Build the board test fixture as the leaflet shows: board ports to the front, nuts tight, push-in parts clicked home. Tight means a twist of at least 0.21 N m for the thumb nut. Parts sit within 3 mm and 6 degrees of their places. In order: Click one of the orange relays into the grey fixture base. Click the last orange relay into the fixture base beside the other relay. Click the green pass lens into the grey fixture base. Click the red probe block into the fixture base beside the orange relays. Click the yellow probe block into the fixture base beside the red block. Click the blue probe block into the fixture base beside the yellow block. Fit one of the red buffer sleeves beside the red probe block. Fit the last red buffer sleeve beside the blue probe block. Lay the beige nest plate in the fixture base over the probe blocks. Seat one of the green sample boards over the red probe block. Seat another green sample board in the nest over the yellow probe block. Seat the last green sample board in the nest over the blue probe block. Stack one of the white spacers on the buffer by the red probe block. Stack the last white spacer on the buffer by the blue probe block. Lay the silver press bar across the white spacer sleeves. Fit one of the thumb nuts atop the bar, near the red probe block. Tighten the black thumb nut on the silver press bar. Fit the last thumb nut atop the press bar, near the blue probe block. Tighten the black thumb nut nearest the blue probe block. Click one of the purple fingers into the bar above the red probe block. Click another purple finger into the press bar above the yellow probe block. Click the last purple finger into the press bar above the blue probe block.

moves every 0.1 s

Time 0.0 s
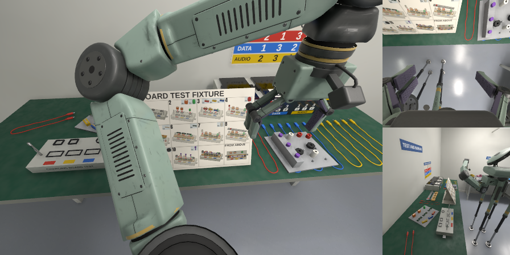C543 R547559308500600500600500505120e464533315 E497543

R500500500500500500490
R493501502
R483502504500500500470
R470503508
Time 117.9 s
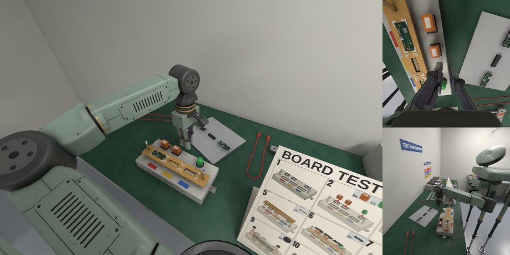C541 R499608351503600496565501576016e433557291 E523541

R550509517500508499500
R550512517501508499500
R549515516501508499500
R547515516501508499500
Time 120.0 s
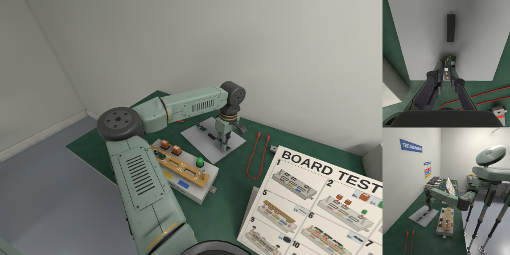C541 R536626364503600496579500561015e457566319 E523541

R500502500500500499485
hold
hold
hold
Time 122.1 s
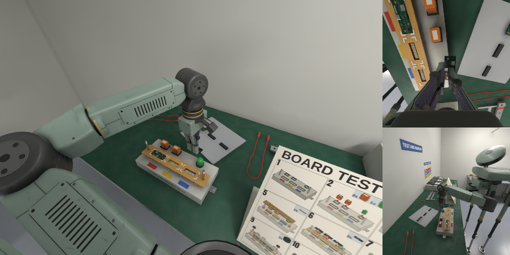C541 R500607342505600498561498579006e430557287 E523541

R456501473498492501500
R460502476498492500500
R464506478499493500500
R477511486499496501500
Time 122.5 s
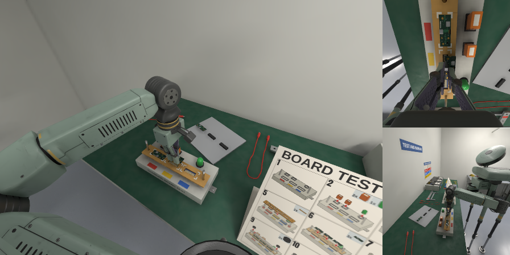C541 R484609332505600498552499585006e422560268 E523541

R491514494
R498511499
hold
hold
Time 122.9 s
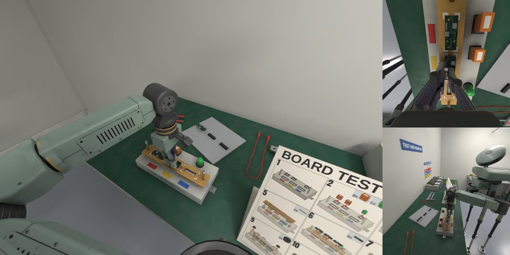C541 R482613331504600497552501585006e421562266 E523541

hold
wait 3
R500502501501499499500
R500505502
R499506501501499500500
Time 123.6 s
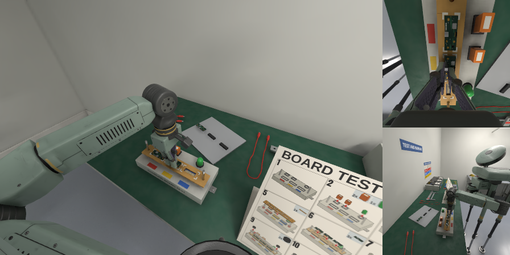C541 R483613331505600498551499586006e420562265 E523541

R500505500
R500504497
R501502495
R500502497
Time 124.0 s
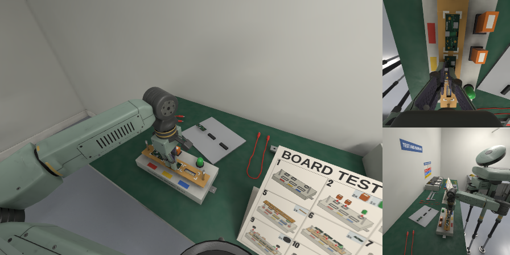C541 R483615331504600499551499586006e420563264 E523541

R500501501
hold
R500501501
hold
hold
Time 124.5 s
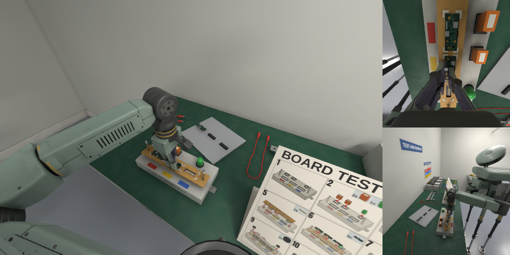C541 R483615331505600498551499586006e420563265 E523541

R500501501500500500510
R500501501500500500509
hold
R500501500
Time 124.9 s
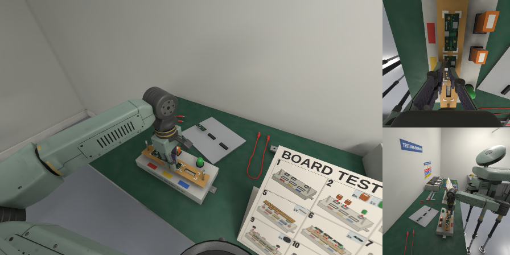C541 R483615331505600498551499586015e420563265 E523541

hold
hold
hold
hold
R501491503
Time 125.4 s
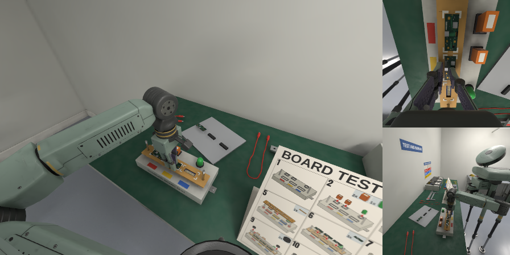C541 R483615331505600498551499586015e420563265 E523541

R504481508500501500500
R510481522500504500500
R516488536499506500500
R519496545499507501500
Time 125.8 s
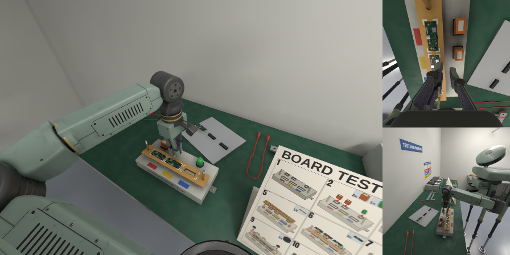C541 R487608342505600496556500583016e424559275 E523541

R521499549500508501500
R522502550500508501500
R522504549500508500500
R522508550501508500500
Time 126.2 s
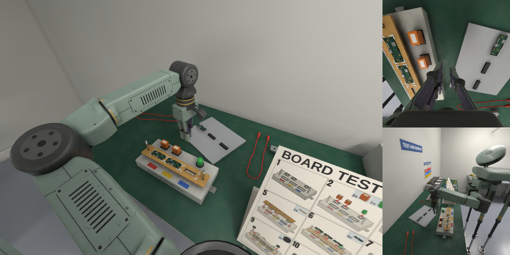C541 R497609363504600494566502575016e435559296 E523541

R520511547502508500500
R521513548502508500500
R521513547501508500500
R520513545501508500500
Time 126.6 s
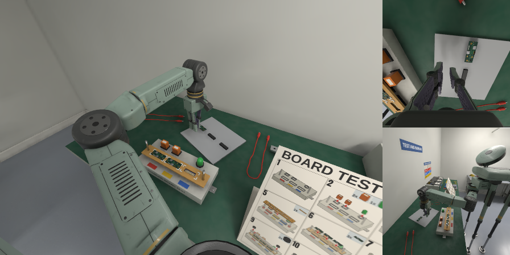C541 R505614383503600494574502567015e449563312 E523541

R517512541502507500500
R513510531502505500500
R509506521502503500500
R504503511
